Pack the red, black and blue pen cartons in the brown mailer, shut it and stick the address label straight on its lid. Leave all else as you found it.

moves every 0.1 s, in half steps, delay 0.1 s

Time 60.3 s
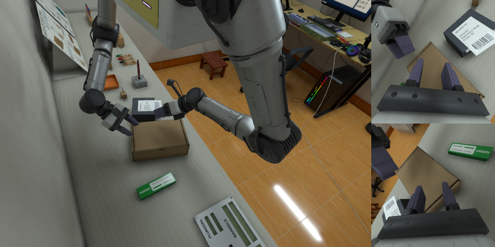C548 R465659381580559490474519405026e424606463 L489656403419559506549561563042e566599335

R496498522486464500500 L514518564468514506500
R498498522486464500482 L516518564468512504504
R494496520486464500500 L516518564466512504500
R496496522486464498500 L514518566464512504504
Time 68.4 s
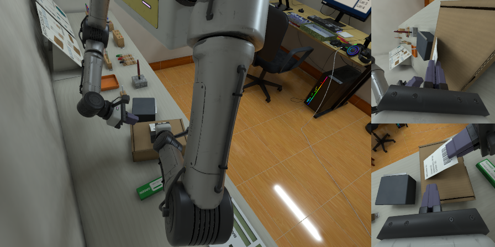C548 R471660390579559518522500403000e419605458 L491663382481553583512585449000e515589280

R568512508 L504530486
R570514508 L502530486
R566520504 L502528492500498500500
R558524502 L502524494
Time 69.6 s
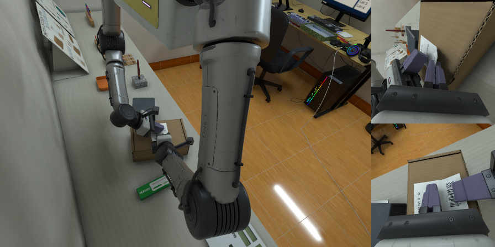C548 R493670390579558518522500403000e434610453 L492672379481554582513584448000e522592284

hold
hold
hold
L498492500502500500510
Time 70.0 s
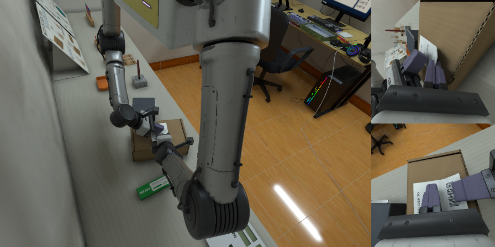C548 R492670390579558518522500403000e434610453 L492672379481554582513584448000e522592284

L498490500502500500514
L498486500
L500490498
L502492494
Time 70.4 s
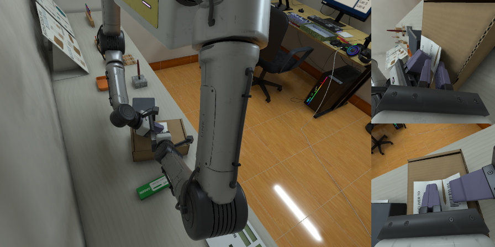C548 R492671391579558518522500403000e434610453 L492670380481553582512585448014e521591283

L504494492
L502492490
L506488484500500500503
L514476468
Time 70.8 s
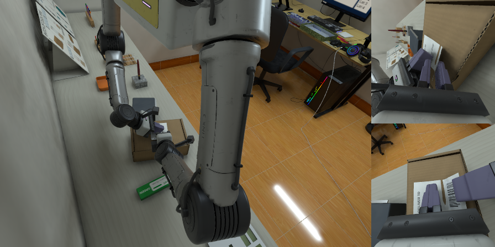C548 R492671390579558518522500403000e434610453 L493668378481553582512585448014e522590281

R500506500 L526464458500500500531
R500500498 L548448462
R502492494 L570438476500500500536
R508486476 L588436490
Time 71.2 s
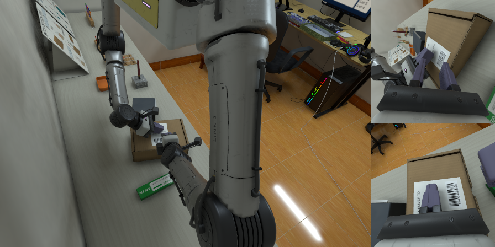C548 R492670390579559518522500403000e434610453 L502657370481553582513585448042e529580272

R512486456 L594442498
R510500450 L582452502
R508514458 L560466502
R504518476 L530482502
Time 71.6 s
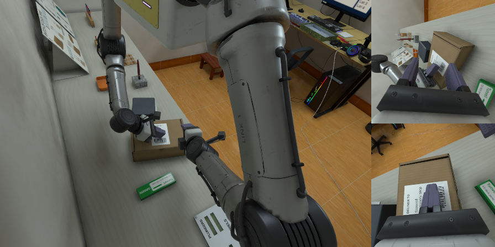C548 R495670380579559518522500403000e437611445 L520647370480554582513584448060e542572269

R502514488 L510494502
hold
R498504500
R498494512e488500510
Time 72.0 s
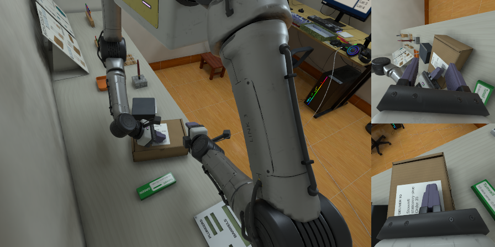C548 R495671379579559518522500403000e438612443 L520647370480553582513585448060e544572269

R494484524
R488480548
R484486566
R484498574
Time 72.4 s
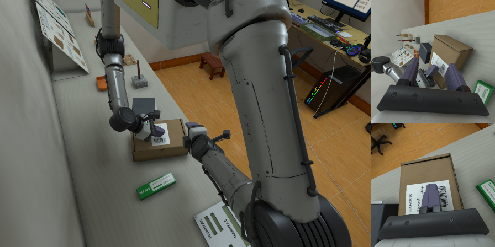C548 R493668390579559518522500403000e433610452 L520646370481553582513585448060e543572269

R484508566
R490516544
R496520522
R498514508
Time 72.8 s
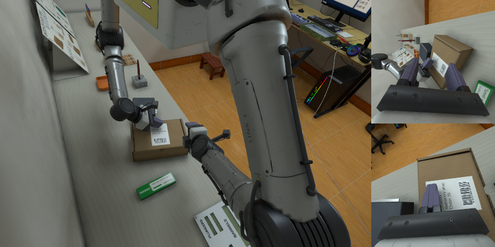C548 R491670398579559518522500403000e432608460 L520646370481553582513585448060e543572269

R496508504
R496508506
hold
hold
